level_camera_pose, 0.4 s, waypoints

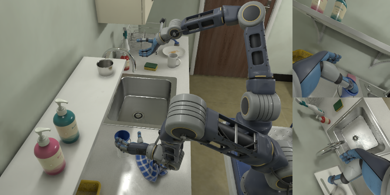R -34 547 1068, -99 11 11, 13 96 26, 61, tips 12 3 104, 18 77 105, 3 76 105, -11 77 102. L -77 744 626, -44 21 87, 90 8 43, 81, tips 13 10 103, 18 -89 104, 3 -90 105, -11 -90 102. Camera 966, 0 64 77, 100 0 0
R491637517401511511513596526061t500500500i500500500m500500500r500500500 L481686406456521587590508543081t500500500i500500500m500500500r500500500

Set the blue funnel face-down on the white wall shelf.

L481703406453500588588500547081
